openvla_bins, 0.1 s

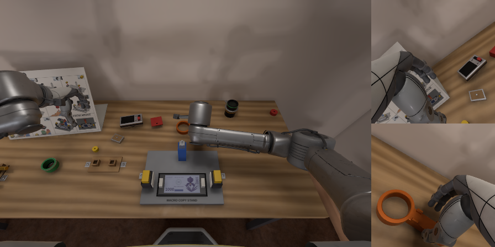R 57 7 793, 0 62 79, 22 -77 60, 46, tips 14 20 134, 26 82 136, 7 82 135, -11 43 71. L -390 -35 619, 0 62 78, -1 78 -62, 73, tips 11 -7 134, 25 -96 136, 7 -95 135, -11 -43 71. Base. Head 0 52. Camera 678, 0 -62 -79

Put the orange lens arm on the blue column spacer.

128 128 131 128 123 122 113 128 128 128 128 128 128 128 128 128 128 128 128 128 128 128 128 128 128 179 128 128 128 128 128 128 128 128 128 128 128 128 128 128 128 128 128
